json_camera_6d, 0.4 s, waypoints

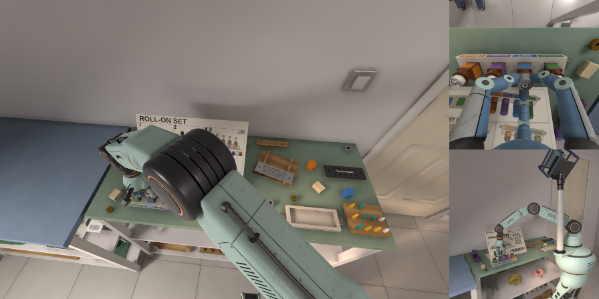R -283 158 734, 1 62 78, -81 -45 37, 20, tips 0 -17 145, 17 10 145, -16 9 145. Base. Camera 1562, 0 -62 -78
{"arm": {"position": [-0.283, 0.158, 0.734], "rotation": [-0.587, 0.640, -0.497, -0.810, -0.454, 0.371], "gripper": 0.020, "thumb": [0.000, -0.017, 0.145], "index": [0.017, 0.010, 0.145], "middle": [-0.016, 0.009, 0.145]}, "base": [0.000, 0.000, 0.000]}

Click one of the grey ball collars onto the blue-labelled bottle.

{"arm": {"position": [-0.283, 0.158, 0.734], "rotation": [-0.587, 0.632, -0.507, -0.810, -0.457, 0.368], "gripper": 0.038, "thumb": [0.000, -0.029, 0.146], "index": [0.026, 0.015, 0.145], "middle": [-0.025, 0.014, 0.146]}, "base": [0.000, 0.000, 0.000]}
